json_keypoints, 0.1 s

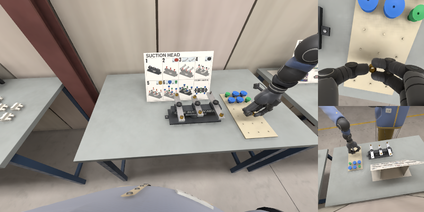R 596 -438 57, 0 0 -100, 38 -93 0, 3, tips 0 -15 158, 15 10 159, -15 11 160. Base. Camera 131 3 577, 65 11 -75, 16 -99 -1
{"arm": {"points": [595.5, -437.7, 176.7, 591.3, -427.6, 56.6, 599.9, -448.9, 56.7], "thumb": [0.0, -14.9, 157.8], "index": [15.2, 9.9, 159.3], "middle": [-15.2, 11.1, 159.7]}, "base": [0.0, 0.0, 0.000]}

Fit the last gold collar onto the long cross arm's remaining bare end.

{"arm": {"points": [613.0, -392.8, 213.4, 608.6, -384.4, 93.4, 616.2, -403.0, 93.5], "thumb": [0.0, -12.5, 156.8], "index": [15.2, 8.8, 158.7], "middle": [-15.2, 8.7, 158.5]}, "base": [-0.1, 0.0, -0.001]}
